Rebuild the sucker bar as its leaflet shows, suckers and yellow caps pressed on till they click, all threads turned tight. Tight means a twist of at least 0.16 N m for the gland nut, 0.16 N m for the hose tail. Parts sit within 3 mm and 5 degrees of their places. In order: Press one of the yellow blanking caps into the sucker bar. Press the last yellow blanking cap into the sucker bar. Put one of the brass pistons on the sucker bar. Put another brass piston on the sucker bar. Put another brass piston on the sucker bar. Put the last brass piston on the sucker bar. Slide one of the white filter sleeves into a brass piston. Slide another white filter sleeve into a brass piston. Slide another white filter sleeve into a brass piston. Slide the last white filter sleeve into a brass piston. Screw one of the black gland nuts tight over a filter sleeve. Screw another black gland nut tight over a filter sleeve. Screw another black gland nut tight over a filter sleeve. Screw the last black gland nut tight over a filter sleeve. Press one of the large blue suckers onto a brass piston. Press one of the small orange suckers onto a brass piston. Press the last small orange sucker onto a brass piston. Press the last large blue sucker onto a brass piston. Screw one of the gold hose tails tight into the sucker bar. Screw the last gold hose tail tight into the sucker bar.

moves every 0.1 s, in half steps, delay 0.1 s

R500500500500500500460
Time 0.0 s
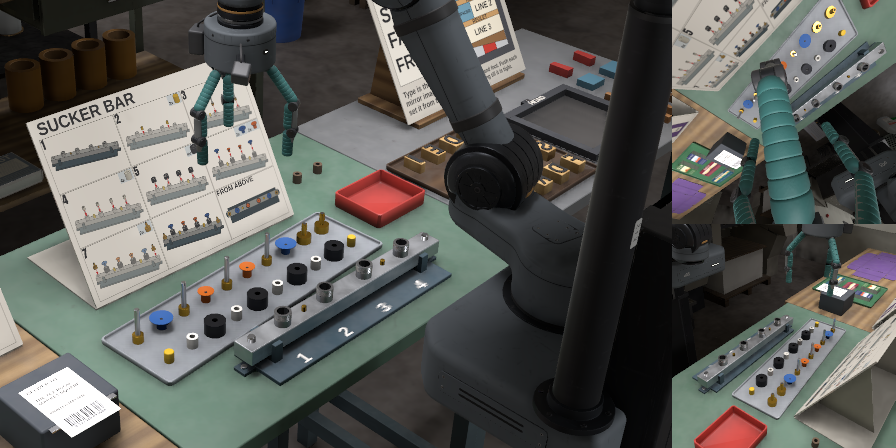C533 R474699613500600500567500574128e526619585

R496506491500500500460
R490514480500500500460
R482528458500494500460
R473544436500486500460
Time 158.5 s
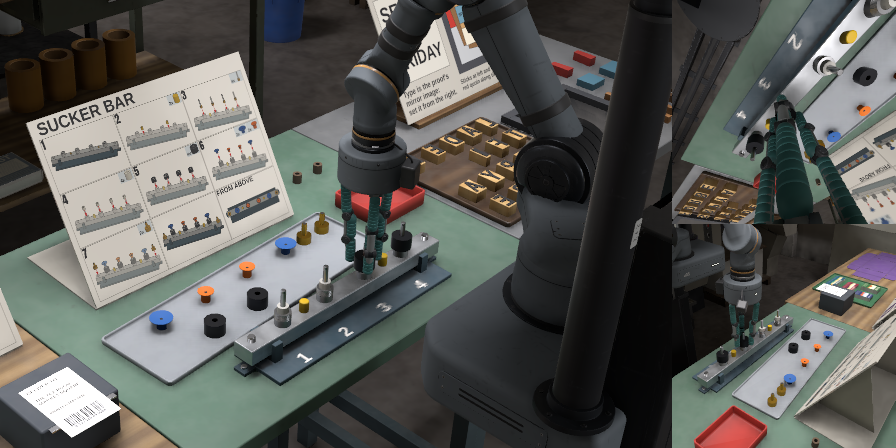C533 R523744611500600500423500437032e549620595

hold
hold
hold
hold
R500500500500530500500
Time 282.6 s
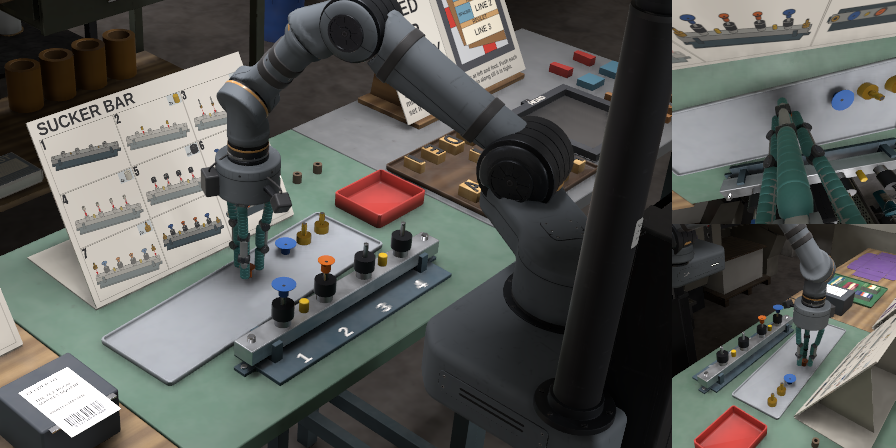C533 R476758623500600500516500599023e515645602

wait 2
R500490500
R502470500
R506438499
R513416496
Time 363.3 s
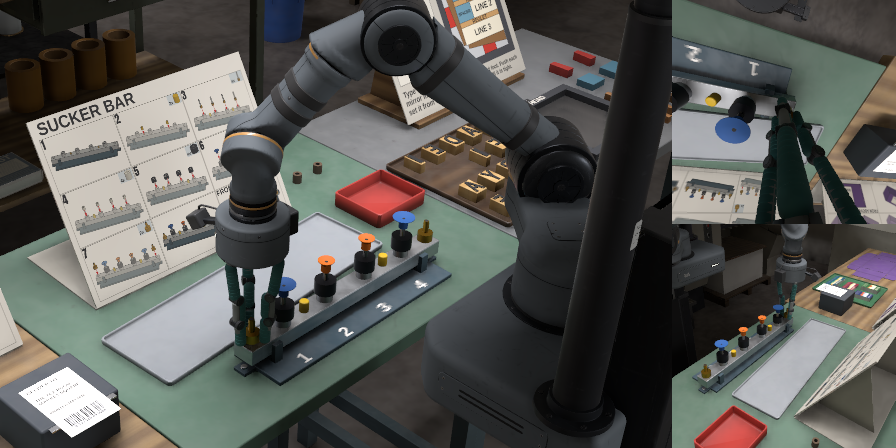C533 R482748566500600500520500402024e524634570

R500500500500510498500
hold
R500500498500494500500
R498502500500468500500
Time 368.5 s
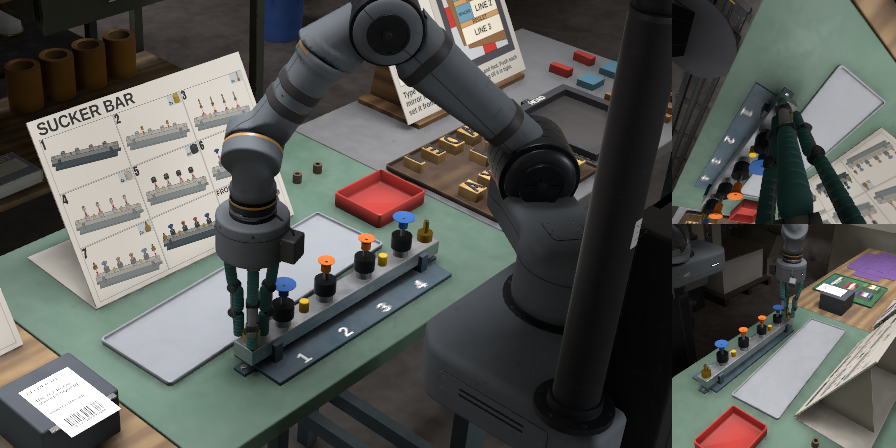C533 R482748566500600500413500451024e521630569

R500500502502610498500
R500500502502610498500
R500500502502610498500
R500500502502612498500e506508501
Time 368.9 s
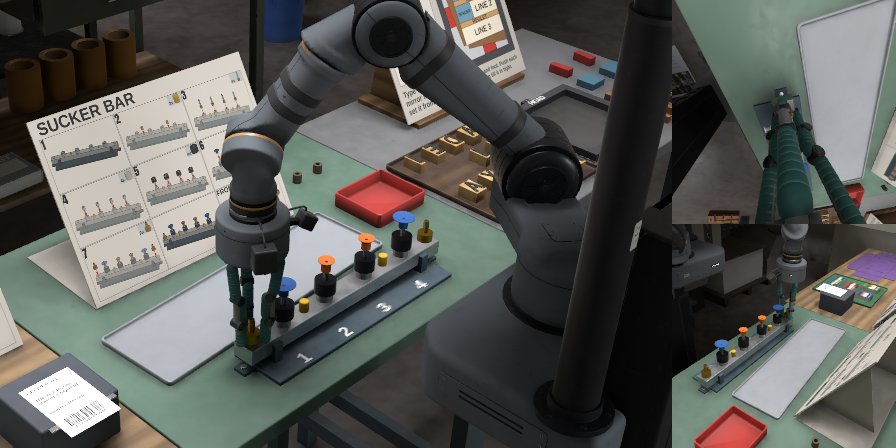C533 R482748566500600500405500530024e521631569

R500500502500612498500
R500500500500610500500
R500500500500612498500
R500500500500610498500
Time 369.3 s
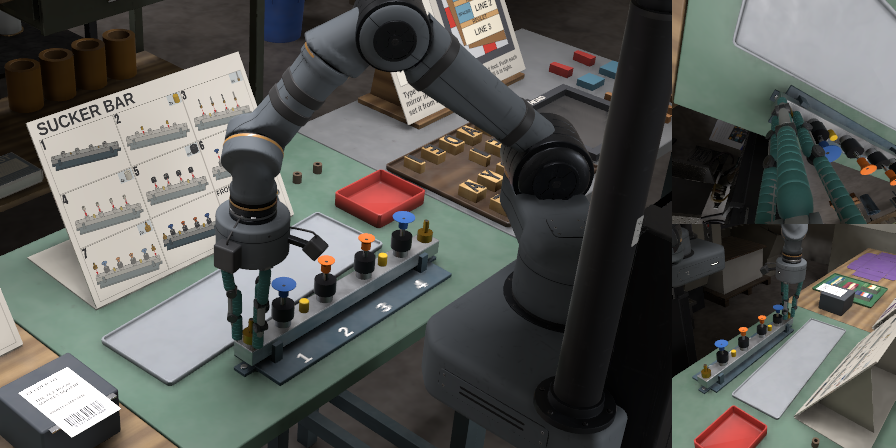C533 R482748566500600500458500591024e523632569

R500500500500610500500
R500500500500610500500
R500500500500610500500
R500500500500610500500e506508499
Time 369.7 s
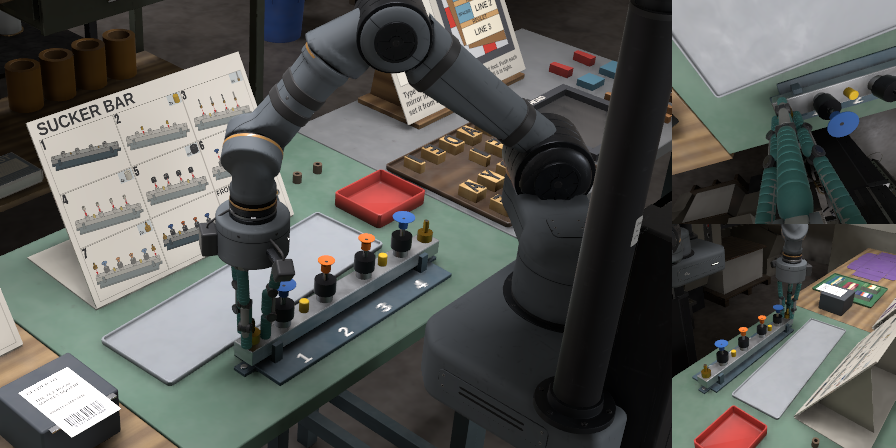C533 R482749566500600500538500592024e523633569

R500500500500610500500
R500500502500610500500
R500500502500610500500
R500500502500612500500
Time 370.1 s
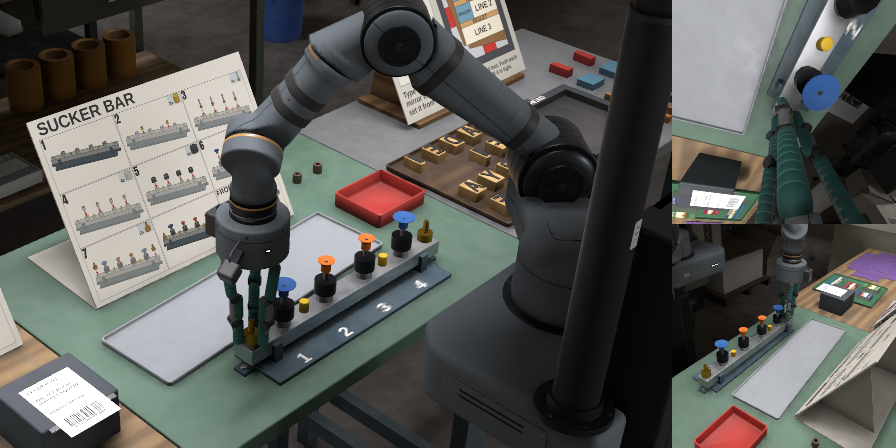C533 R482749566500600500590500544024e524634569

R500500502500610500500
R500500502500610500500
R500500502500612498500
R500500502500610498500e510514500
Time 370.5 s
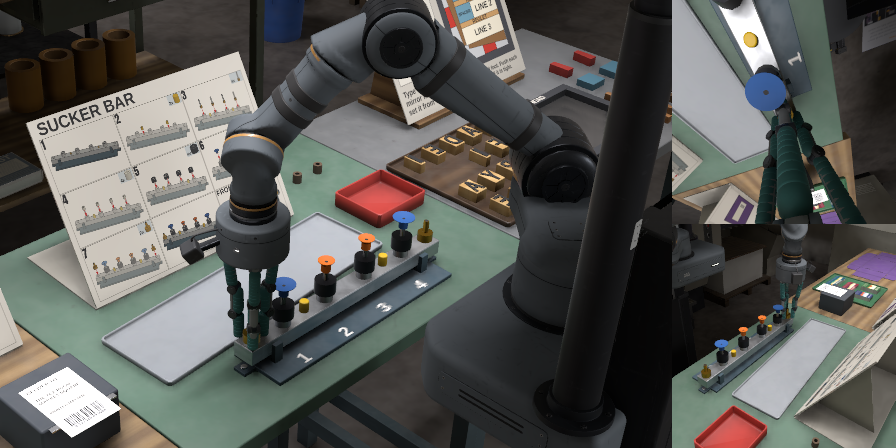C533 R482749566500600500589500454024e525635569

R500500502502610500500
R500500502502606500500
R500500502502584500500
R500500502502560500510
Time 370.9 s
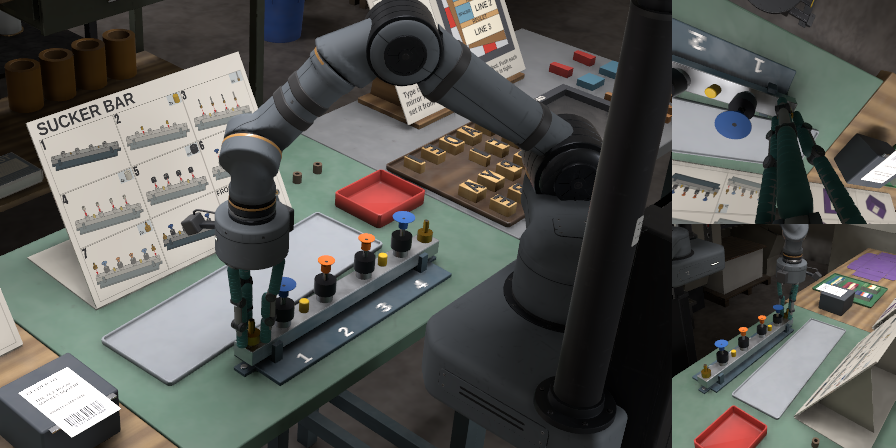C533 R482749566500600499530499405024e526637569

R500500502502532500500
hold
hold
R500500498500494500500
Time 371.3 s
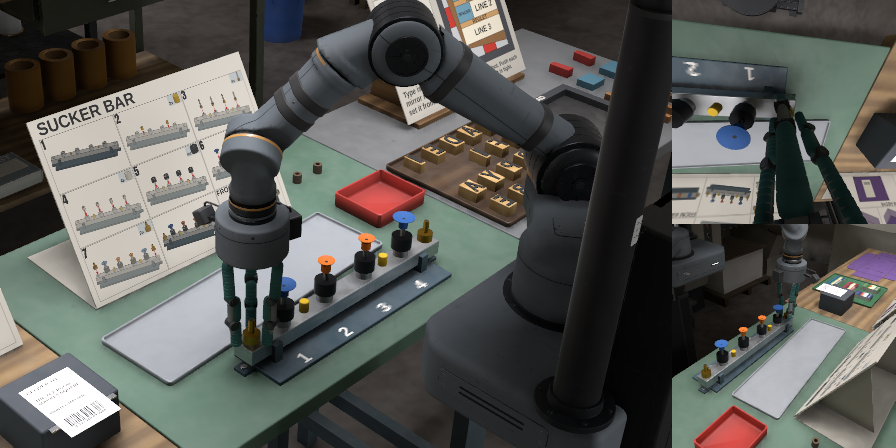C533 R482749567500600500510500400034e527637569

R500500498500468500500
R500500500500436500500
R500500500500412500500
R500500500500396500500
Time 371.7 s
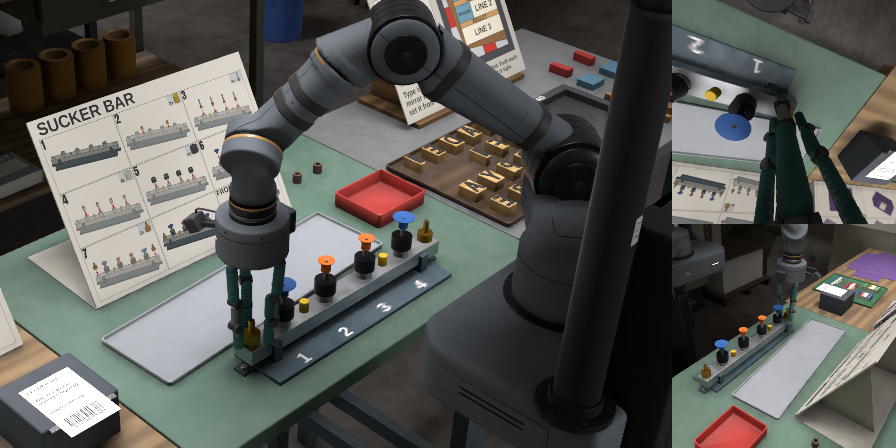C533 R482749567500600500541500409034e526637569

R500500500500392500500
R500500500500390498500
R500500500500390498500
R500500500498390500500e502500502
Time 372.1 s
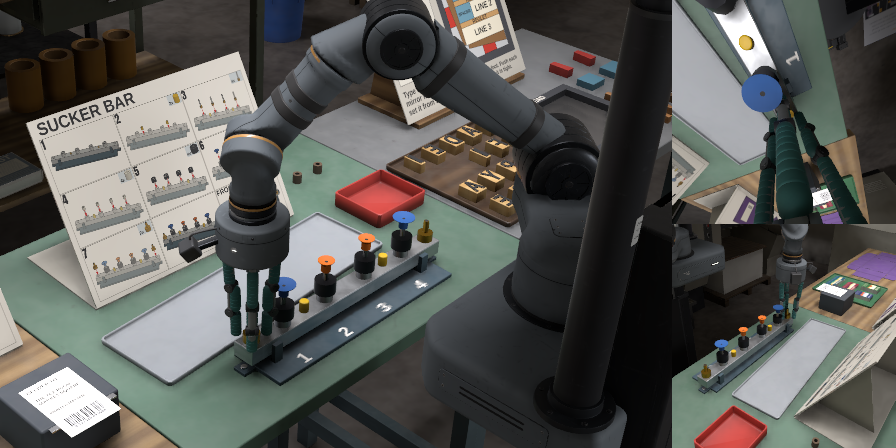C533 R482749566500600500591500458034e525635569

R500500500498390500500
R500500500500390500500
R498500500500388500500
R500500500500388500500
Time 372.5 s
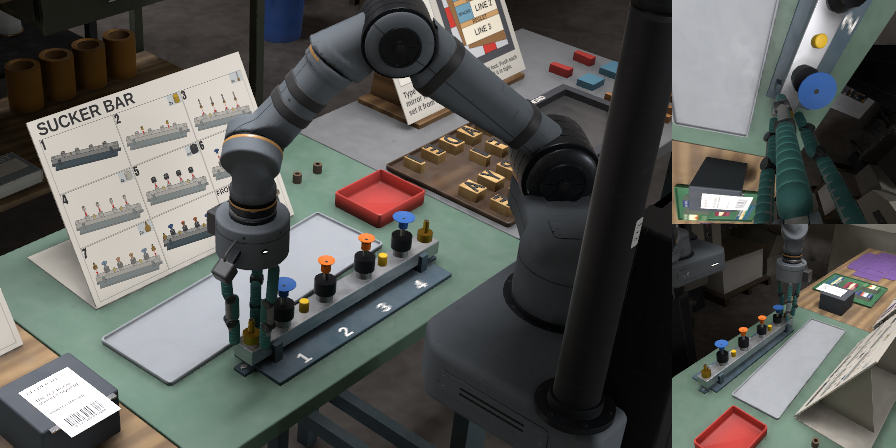C533 R482749566500600500588500547034e524634569

R500500502500390500500
R502500500500390500500
R500500500500390498500
R498500500500390498500
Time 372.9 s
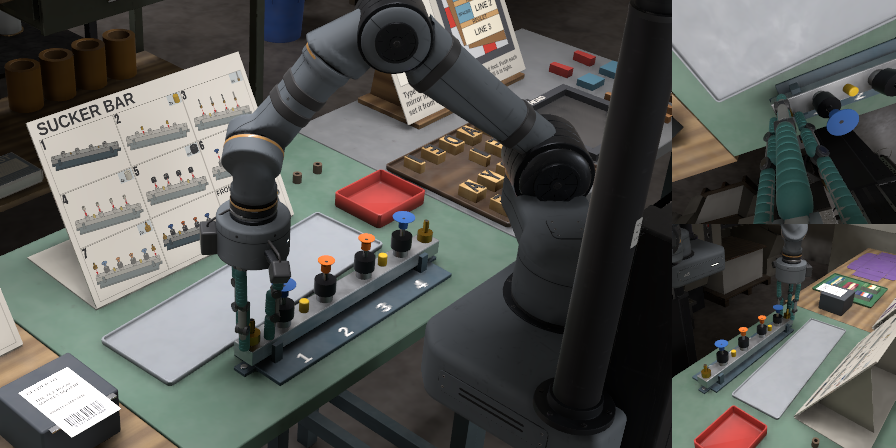C533 R482749567500600500535500594034e523633569

R500500500498390500500e499502504
R500500500498390500500
R502500500500390500500
R500500500500390500500
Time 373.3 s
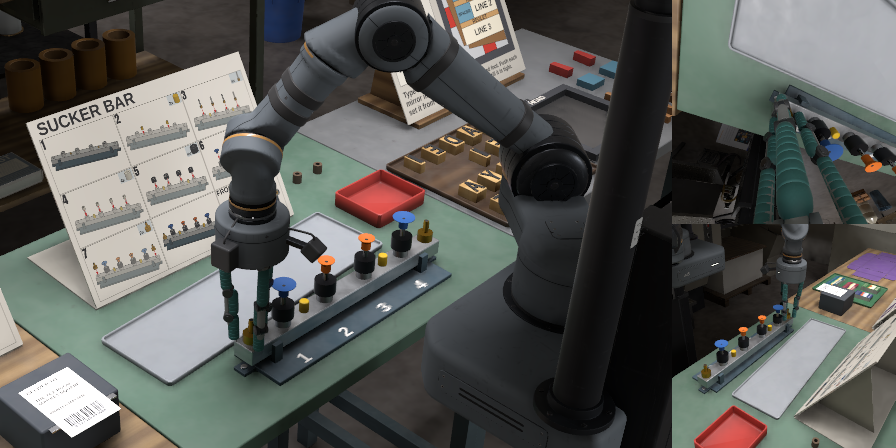C533 R482749567500600500455500589034e522633569

R498500500500390500500
R500500500500390500500
R500500500500390500500
R500500500500390500500
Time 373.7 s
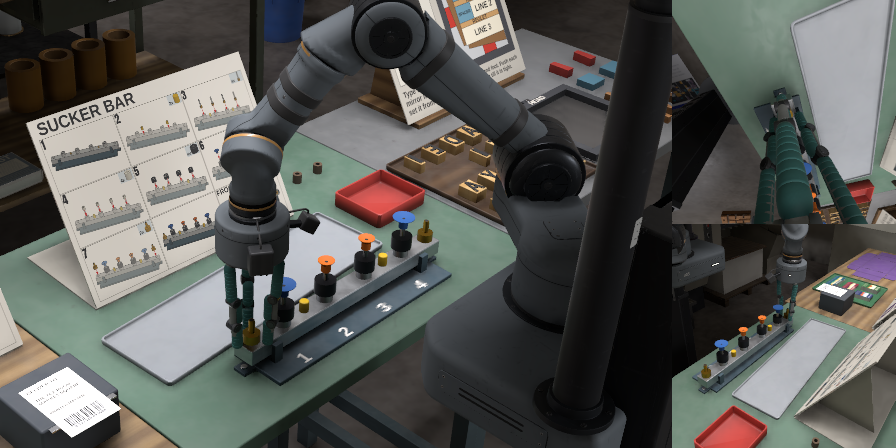C533 R481749566500600500404500527034e521631569

R500500500500388500500
R500500500500388500500e500504500
R500500500500390500500
R502500500500394500500
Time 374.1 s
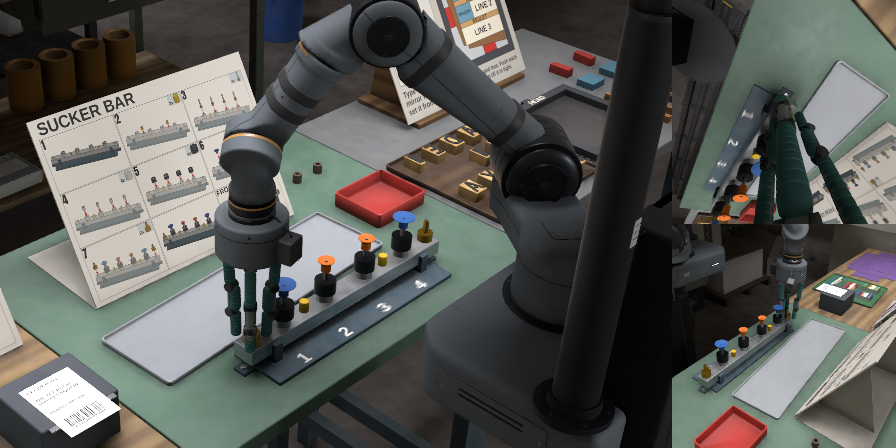C533 R481749566500600500421500439034e521631569

R500500500500414500500
R498500500500440500500
R500500500500470500500
hold
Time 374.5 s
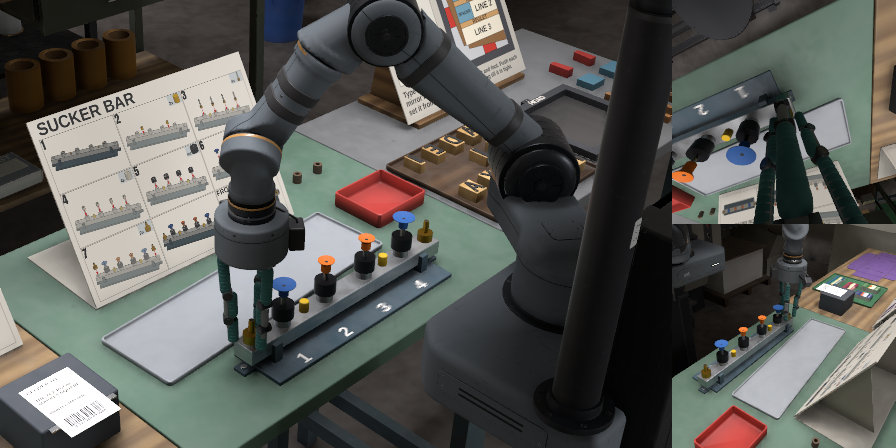C533 R481749566500600500463500407034e520631569

hold
R500500500500500500481
hold
hold
hold
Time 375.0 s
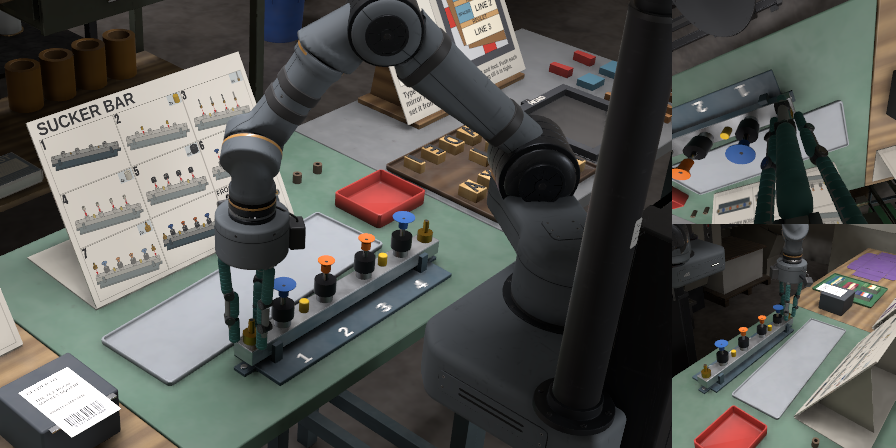C533 R482749566500600500467500406032e520631569

hold
hold
hold
hold
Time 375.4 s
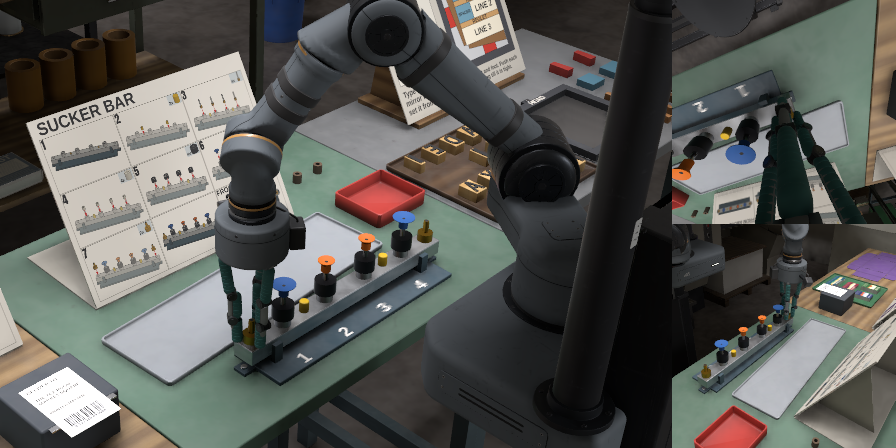C533 R482749566500600500467500406025e520631569

hold
hold
R500500500500532500500
R500500500500566500500
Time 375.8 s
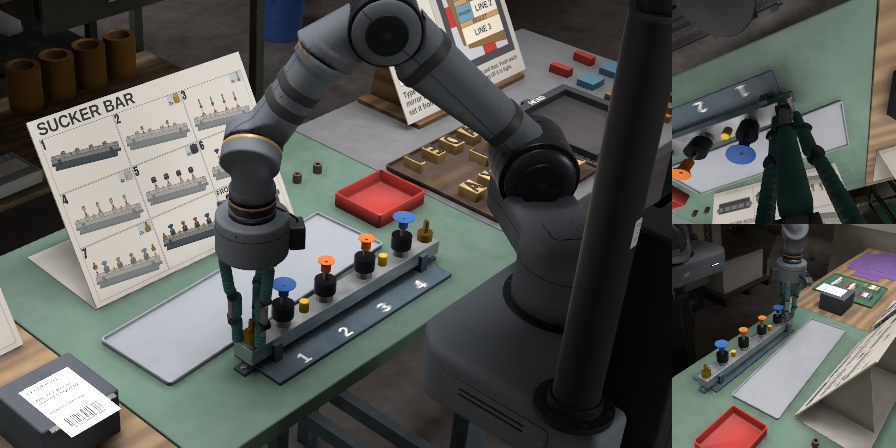C533 R482749566500600500467500406024e520631569

R500500500500590500500
R500500500502602500500
R500500502502608500500e506508501
R500500502500610500500
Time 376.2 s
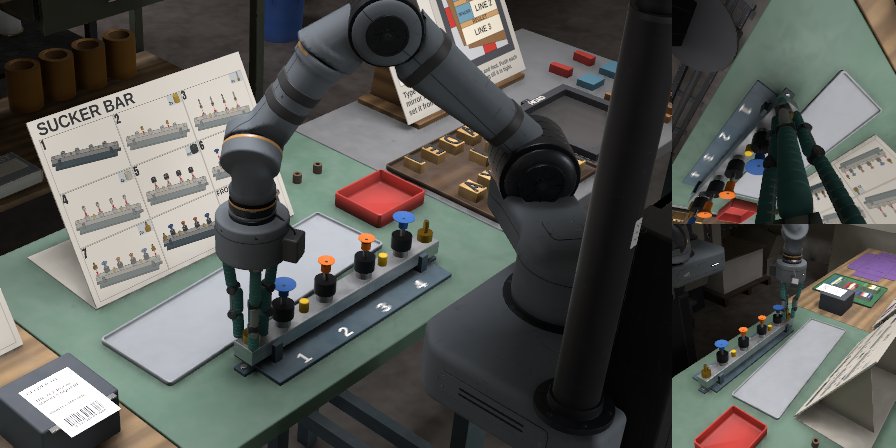C533 R482749566500600500424500435024e520631569

R500500502500610500500
R498500502500612500500
R500500502502612500500
R500500502502610500500
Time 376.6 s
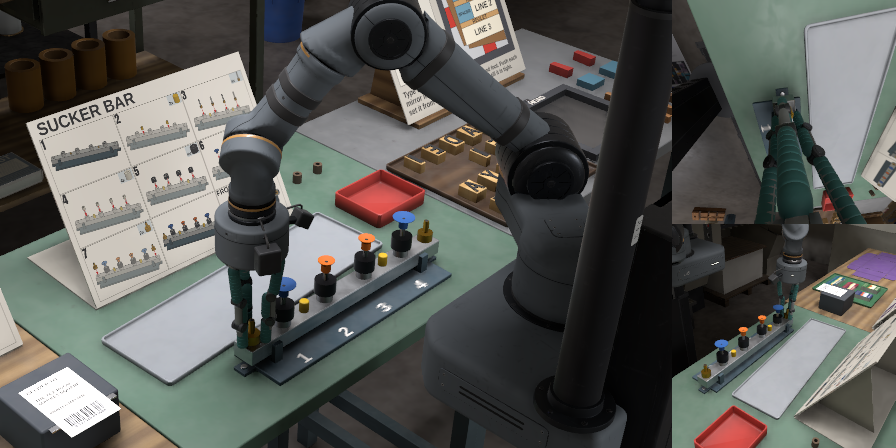C533 R482749566500600500402500521024e521632569

R500500502502610500500
R500500502502610500500
R500500502502610500500
R500500502502610500500e510508502
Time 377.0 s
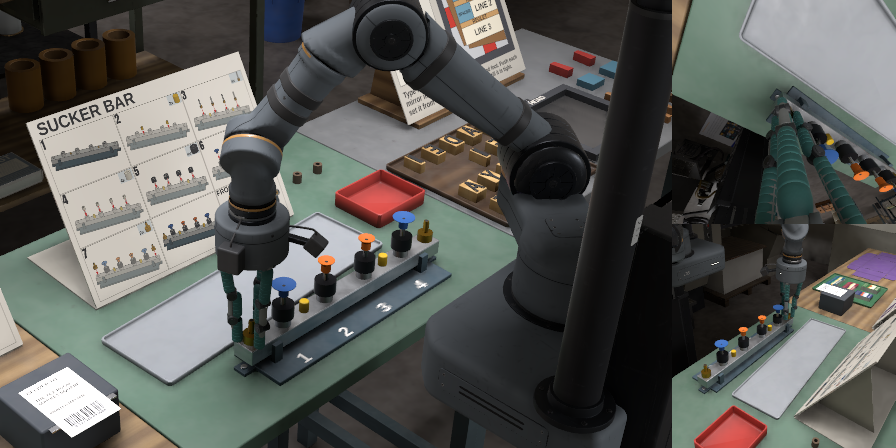C533 R482749566500600499449501586024e522632569

R500500502502610500500
R500500502502612500500
R500500502502610498500
R500500502502610498500
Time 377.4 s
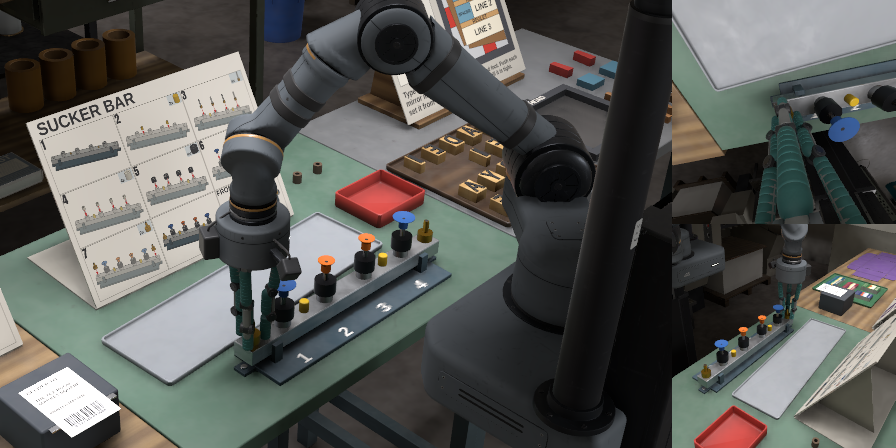C533 R482749566500600499529501596024e523633569

R500500502502610498500
R500500502502610498500
R500500502502610498500
R500500502502610498500
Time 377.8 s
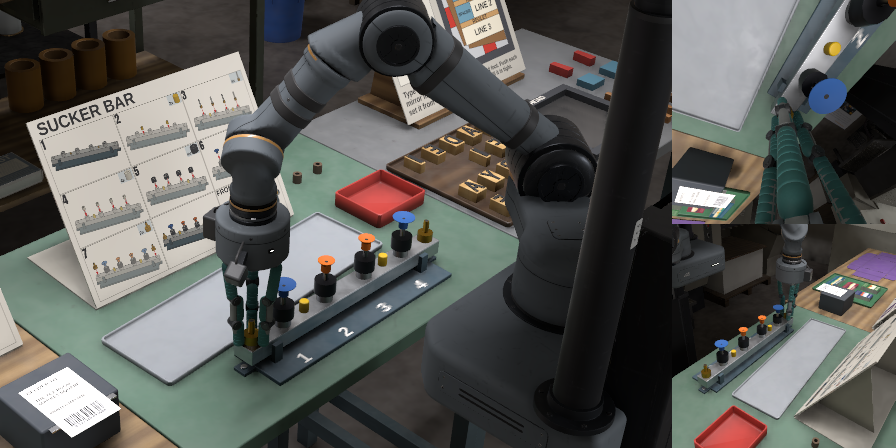C533 R482749566500600499585501553024e524634569

R500500502500612498500e508510500
R500500502500612498500
R500500500500610498500
R500500500500608498500
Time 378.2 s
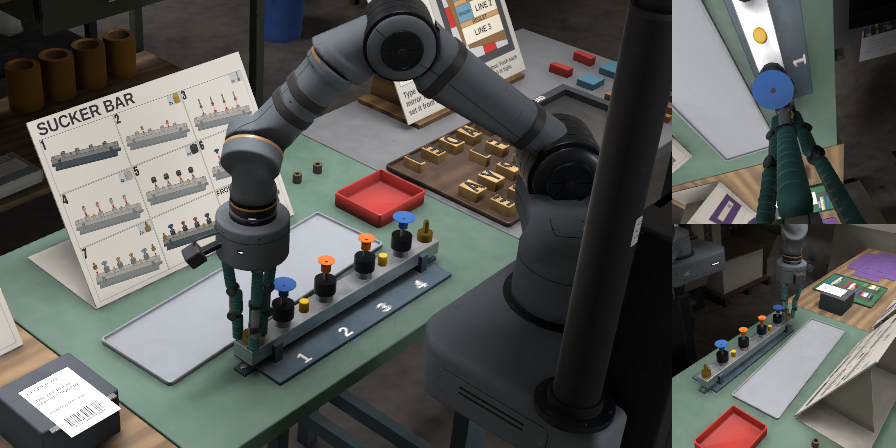C533 R482749566500600500593500464024e525636569

R500500500500610498500
R500500500500606498500
R500500500500584498500
R500500500500558498510
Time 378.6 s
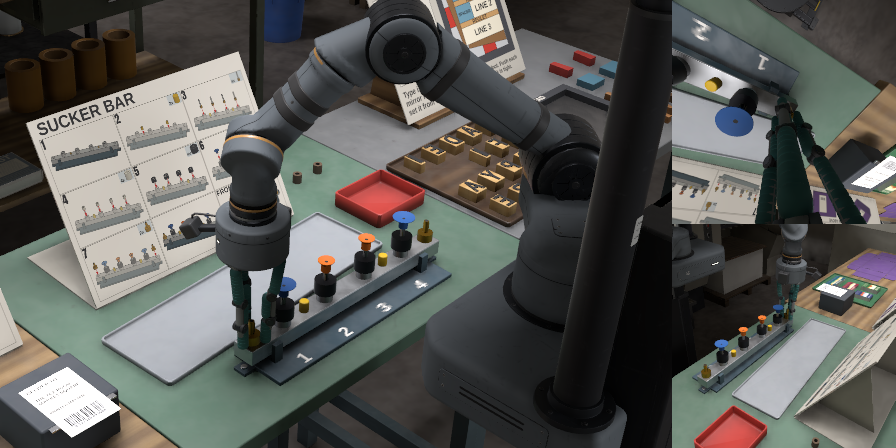C533 R482749566500600500547500412024e526636569

R500500500500532498500
hold
R500500500
R500500500500494500500
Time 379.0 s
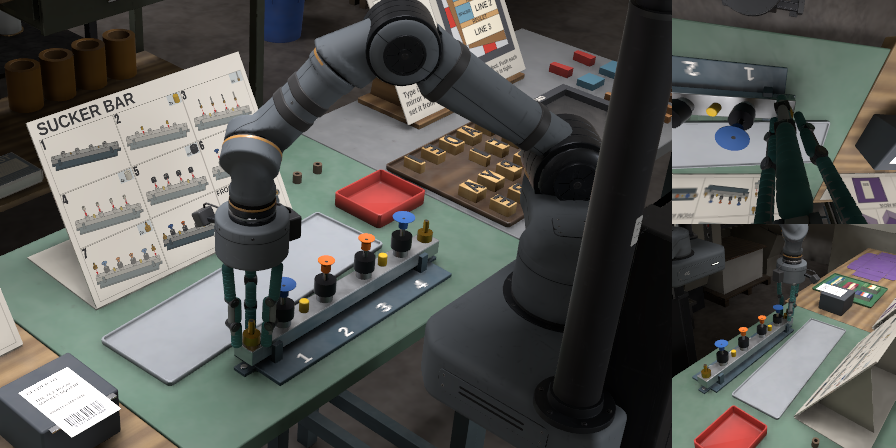C533 R481749566500600500511500401035e526637569

R500500500500468500500
R500500500500440500500
R500500500500416500500
R500500500500402500500e498498500
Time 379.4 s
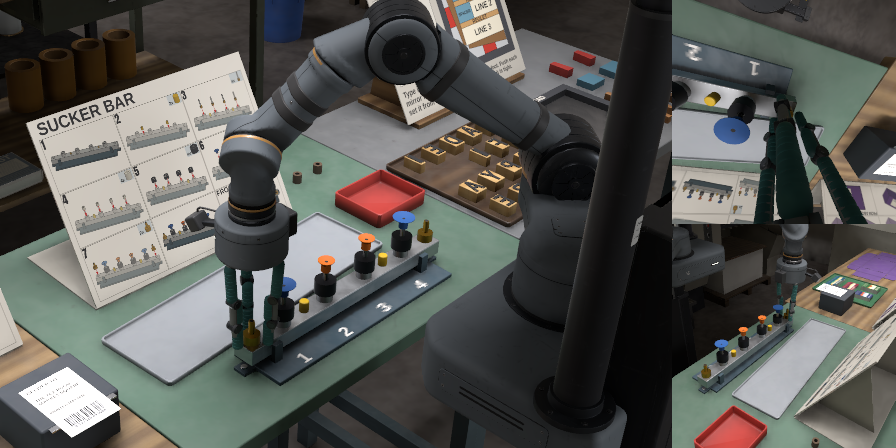C533 R481749566500600500533500406034e525636569

R500500500500396500500
R502500500500396500500
R500500500500394500500
R500500500500394500500
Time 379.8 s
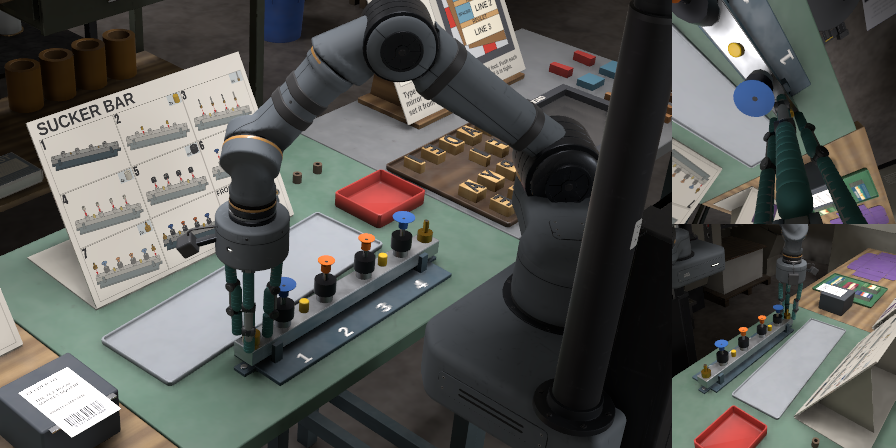C533 R482749567500600500589500454034e525635569

R500500500500396500500
R500500500500396498500
R500500500500396498500
R500500500498396500500e500500500
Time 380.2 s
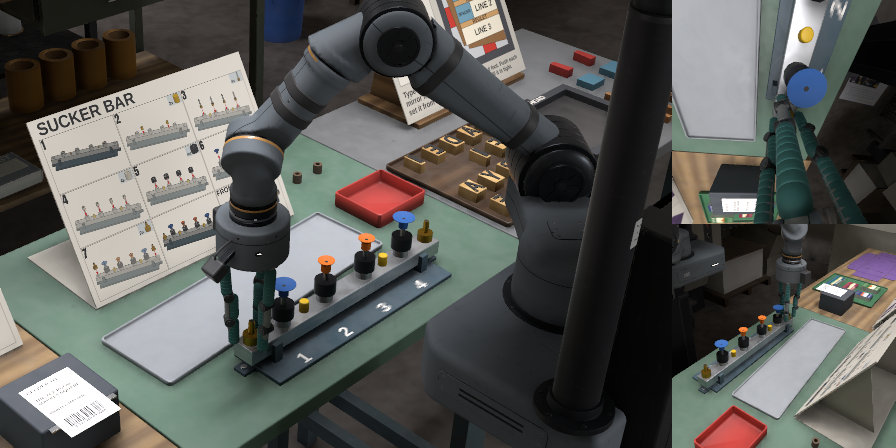C533 R482749567500600500595500531034e524634569

R500500500498396500500
R500500500500394500500
R500500500500396500500
R500500500500396500500
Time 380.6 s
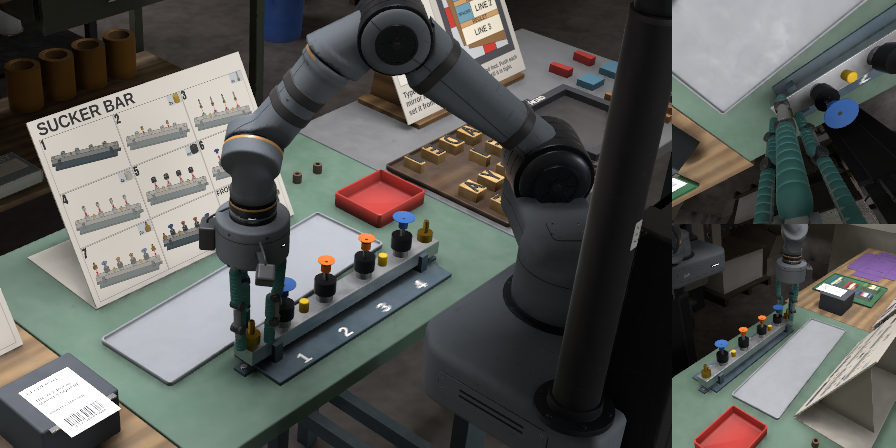C533 R482749566500600500546500589034e523633569

R500500500500396500500
R500500500500394498500
R500500500500394498500
R500500500500394500500e500500500
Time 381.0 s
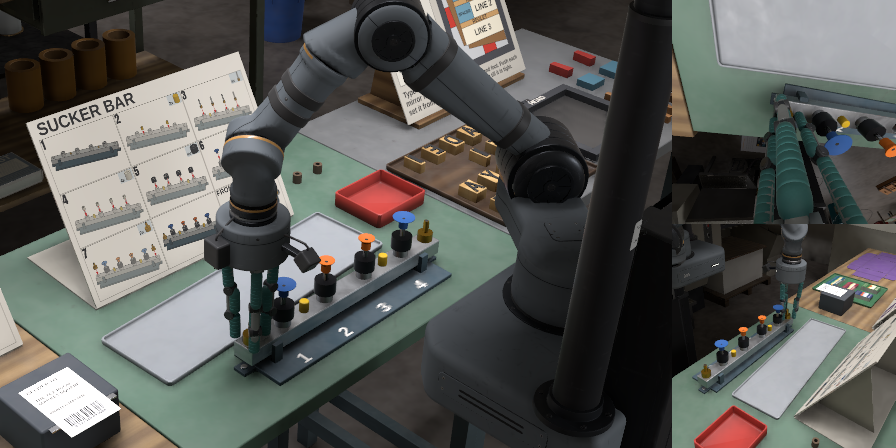C533 R482749567500600500470500595034e522632569

R500500500500396500500
R500500500500396500500
R498500500500394500500
R500500500500394498500
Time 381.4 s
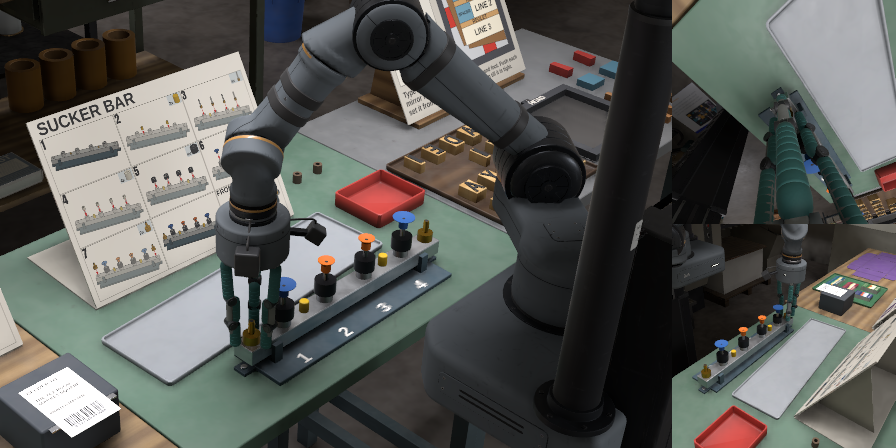C533 R482749566500600500416500555034e521632569

R500500500500396498500
R500500500500396500500
R500500500500396500500e502504500
R502500500500400500500
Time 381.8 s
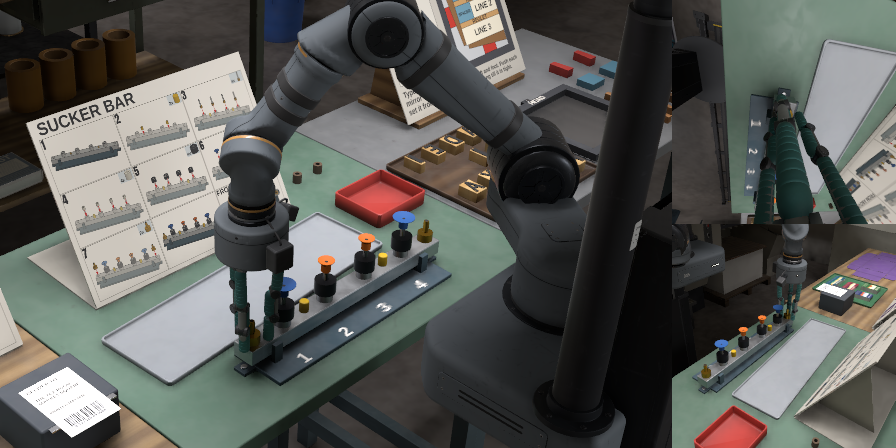C533 R481749566500600500405500470034e520631569

R502500500500418500500
R500500500500444500500
R498500500500472500500
hold
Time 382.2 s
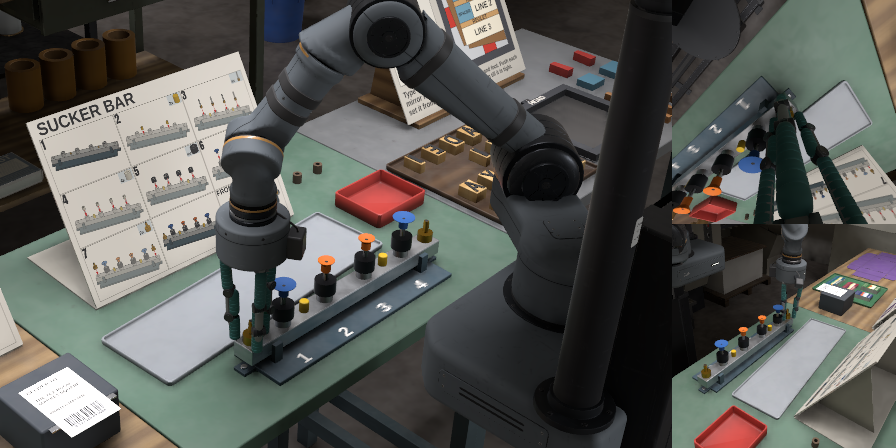C533 R482749566500600500439500421034e521631569

R500500500500498500500
R500500500500500500481
hold
hold
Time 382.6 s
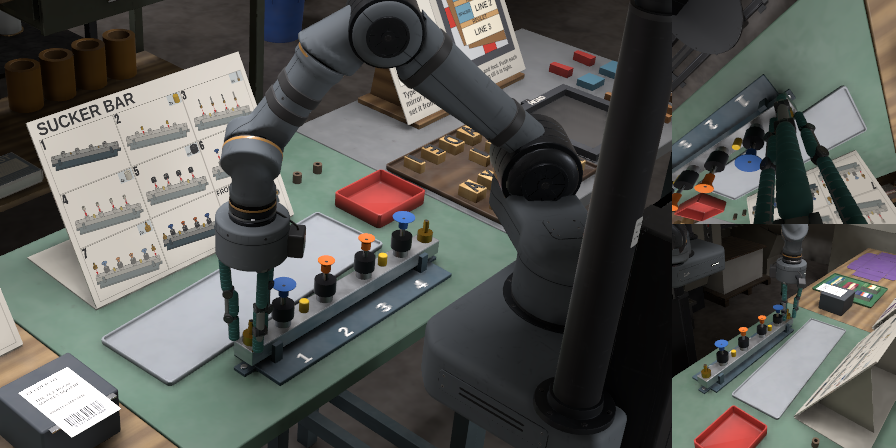C533 R482749566500600500443500418034e520631569

hold
hold
hold
hold
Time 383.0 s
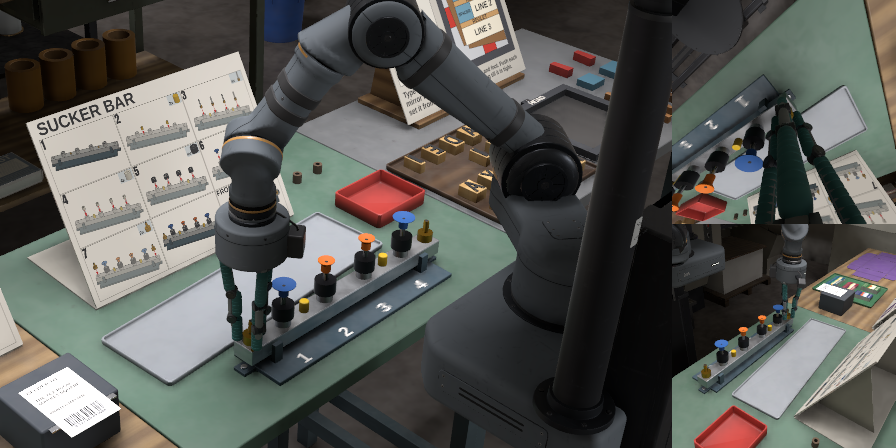C533 R482749566500600500442500418025e520631569

hold
hold
hold
R500500502500528500500
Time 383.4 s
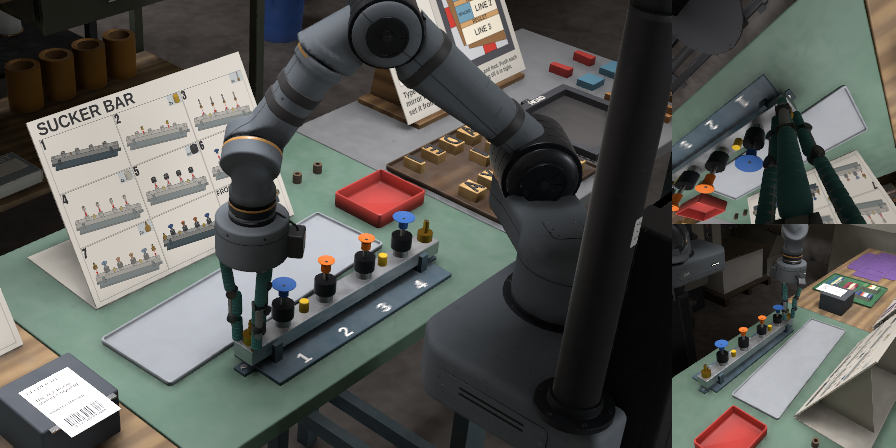C533 R482749566500600500442500418024e520631569

R500500502500558500500
R500500502500578500500
R500500502500590500500
R500500502500596500500
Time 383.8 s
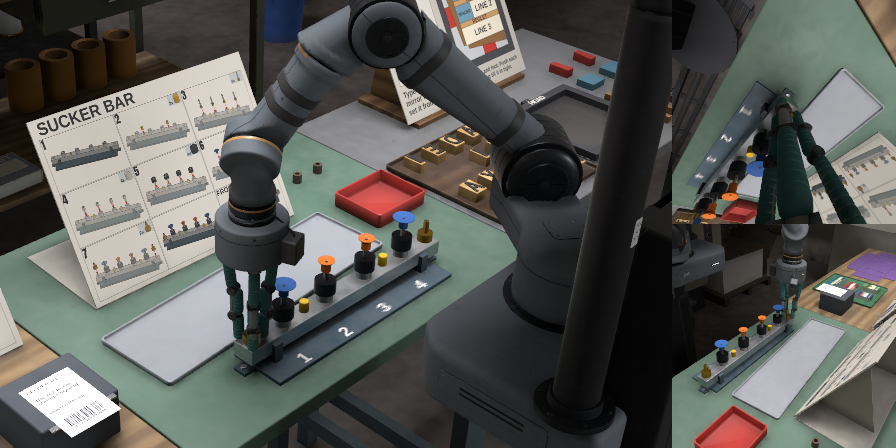C533 R482749566500600500417500444024e520631569

R500500502500596500500
R500500502500594500500
R500500502502596500500
R500500502502596500500
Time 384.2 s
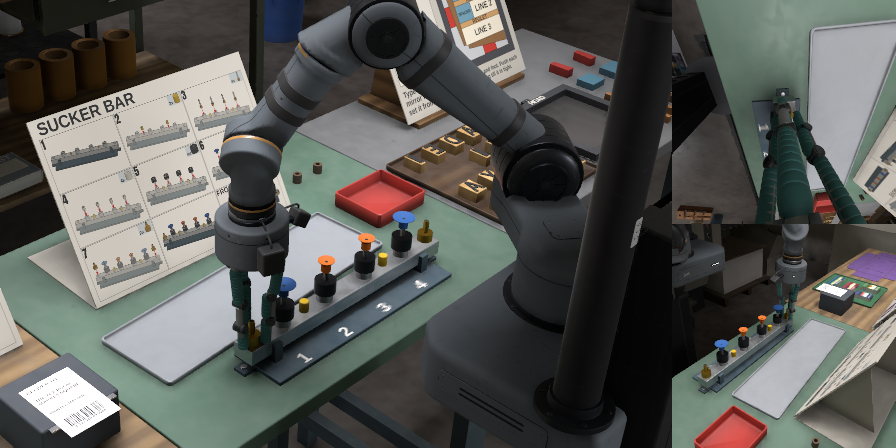C533 R482749566500600500400500503024e520632569

R500500502502596500500e512508502
R500500502502594500500
R500500502502596502500
R500500502502596500500
